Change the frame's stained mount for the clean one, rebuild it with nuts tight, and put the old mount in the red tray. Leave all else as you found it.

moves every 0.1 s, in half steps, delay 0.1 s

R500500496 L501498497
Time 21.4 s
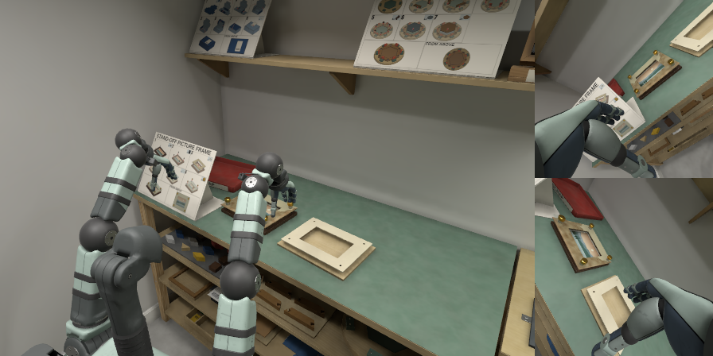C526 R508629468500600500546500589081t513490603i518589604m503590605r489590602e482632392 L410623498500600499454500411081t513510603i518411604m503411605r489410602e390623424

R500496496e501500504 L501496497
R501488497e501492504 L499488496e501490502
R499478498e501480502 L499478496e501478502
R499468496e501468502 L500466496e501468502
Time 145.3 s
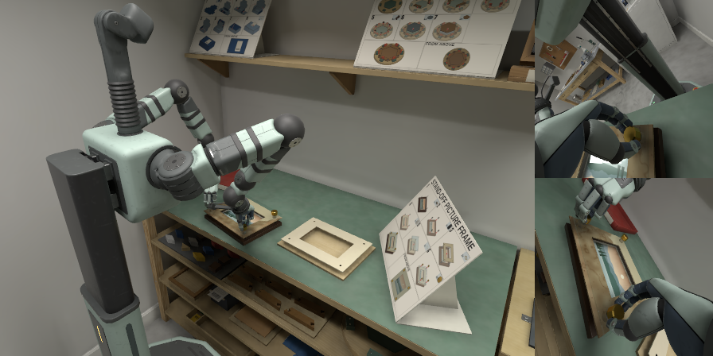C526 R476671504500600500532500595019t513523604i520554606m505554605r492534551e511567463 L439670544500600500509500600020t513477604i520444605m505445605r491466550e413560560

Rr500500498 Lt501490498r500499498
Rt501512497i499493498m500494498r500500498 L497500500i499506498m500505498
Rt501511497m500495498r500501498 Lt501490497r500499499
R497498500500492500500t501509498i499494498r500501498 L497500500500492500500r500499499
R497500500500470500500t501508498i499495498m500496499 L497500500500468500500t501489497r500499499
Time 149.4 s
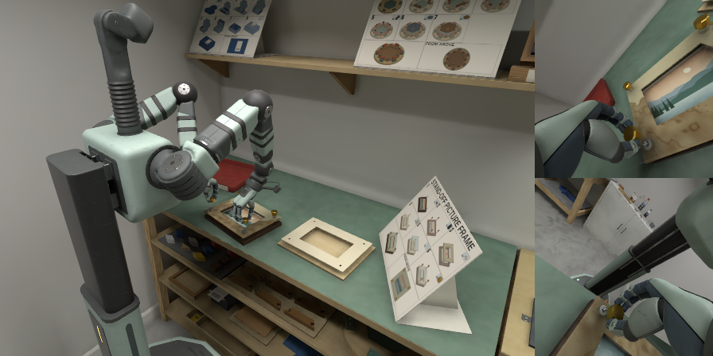C526 R478664509500600500413500452020t513522604i520554606m505554605r492535550e493556484 L442663547500600500451500413020t513477604i520444606m506445605r491464547e422558548

R543498553500582500500t501514497i499492498m500494498r500501499 L553496549500520500500
R547498557500580500500t502515496r500501498 L557498553500520500500
R544498557500580500500t501513497 L556498555500518500500e457510551
R542498557500580500500t501510497i499494498m500496498r500501498 L555498553500518500500t501487497i499505499m500506498
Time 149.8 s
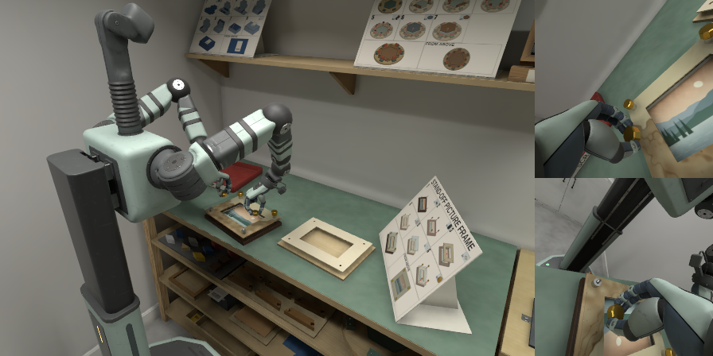C526 R488664521500600499401500510019t513522604i520554606m505554605r492536548e505564473 L455663559500600500439500421019t512477604i521446605m505445604r491464547e413559559

R542498557501580499500t501508498i499495498m500497499 L553496552500518500500
R544496557503580500500t501506499i499496499m500498499e527534467 L556496552500518500500
R544498557501580501500t501508498i499496499m500497499r500499501e521532473 L556498552500520500500
R544498557500580500500t501511497i499494498m500496498e513526485 L557500553499520499500
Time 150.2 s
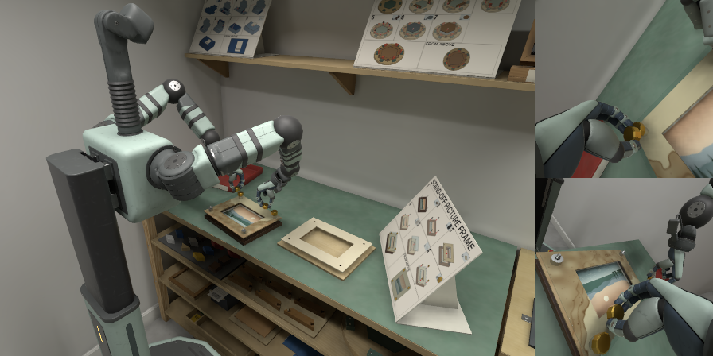C526 R498664533500600499424500565020t513521604i520554606m505554605r492536547e511571465 L467663570499600500429500430019t512477604i520445605m505445604r491464547e409561565

R543498558501578499500e507522496 L557498553500520497500
R542496557501578499500r500501499e503518506 L555500550501520499500
R536498548500580500500t501514496i499493498m500495498e500516511 L545516543500520500500
R530502541500580500500m500494498 L534536531500518500500
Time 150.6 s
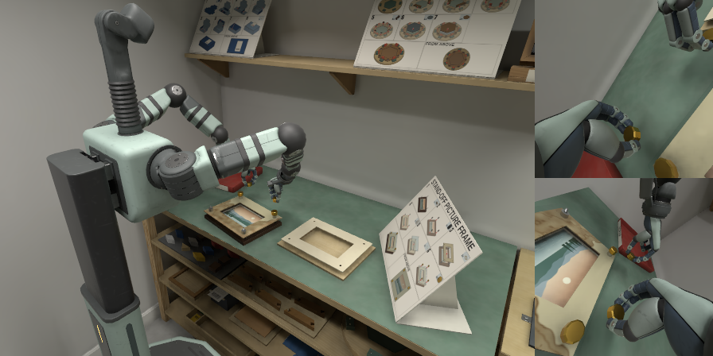C526 R508664545499600499474501597019t513522604i520554605m505554605r491536547e512574465 L479665581499600500419500441019t512477604i520445605m505445604r491464547e410567566

R523524533501578499500t501515496i498492498 L518550516501516499500
R516548526501578499500 L504556504500514497500
R508560514500578500500 L497552500499512499500
R500560506500576500500 L496546498500510500500
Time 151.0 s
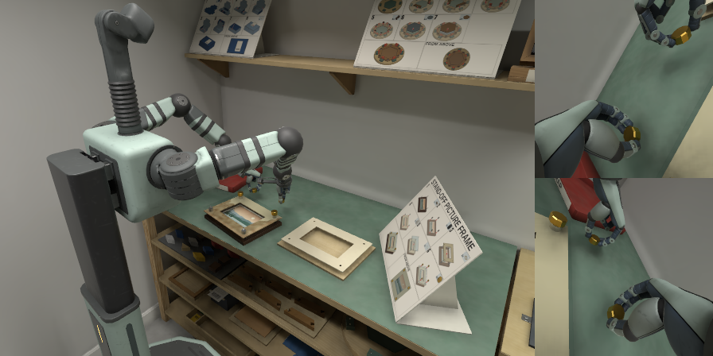C526 R513675551499600500539501592019t513522604i520554606m505554605r491537547e510580472 L482678584500600500413500451019t512477604i520445605m505445604r491464547e412576568

R494554500500552497500t502513496 L497536497
R493548498500524497500 L497530497
R497538497500508500500e492536512 L497520497
R497528497t501512497i499493498m500495499e498528507 L500514497
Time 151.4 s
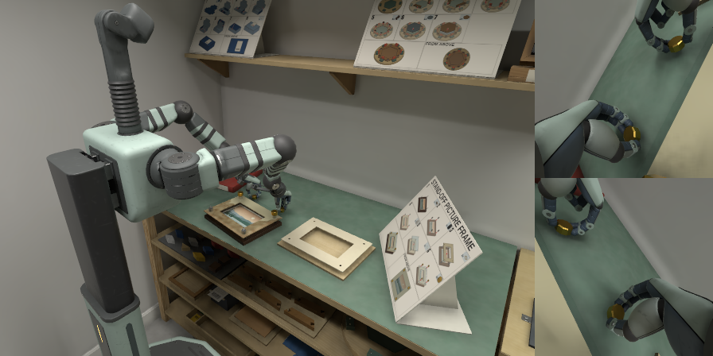C526 R512684551500600500555500584019t514522604i520554606m505553605r491537547e507588478 L482684584500600500412500452019t512477604i520445605m505445604r491464547e413582567

R499514499e497516506 L500506497
Re500508503 L497502497t502488497
hold
Rt500511497m500496498
